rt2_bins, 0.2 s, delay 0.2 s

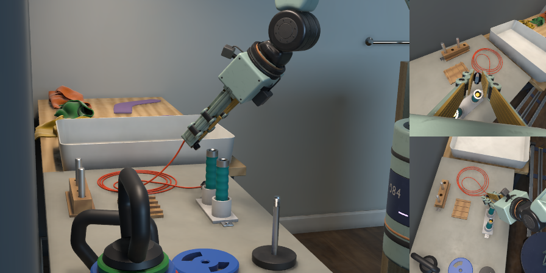R 635 -97 173, 48 -49 -73, -69 -72 3, 24. Camera 999 1249 494, -27 -94 -23, -96 27 2

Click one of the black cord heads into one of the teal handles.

0 127 140 133 112 108 116 255
